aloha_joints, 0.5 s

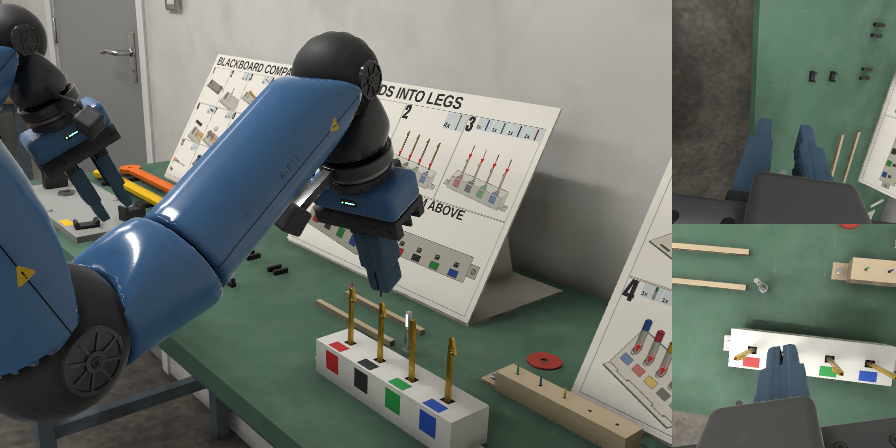R joints -20 21 100 0 -99 0, 585 -31 134, 35 13 -93, 34 -94 0, 1. L joints 17 -9 141 3 -107 75, 409 302 158, 43 7 -90, 90 -2 43, 22. Torso joints 672. Base. Camera 153 -605 416, 52 80 -30, 84 -54 0
[0.291, -0.149, 2.459, 0.056, -1.859, 1.304, 0.23, -0.350, 0.360, 1.751, 0.003, -1.725, 0.003, 0.01, 0.672, 0.000, 0.000, 0.000]

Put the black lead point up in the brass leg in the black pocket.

[0.291, -0.150, 2.460, 0.056, -1.859, 1.304, 0.23, -0.347, 0.357, 1.734, 0.005, -1.704, 0.001, 0.00, 0.672, 0.000, 0.000, 0.000]
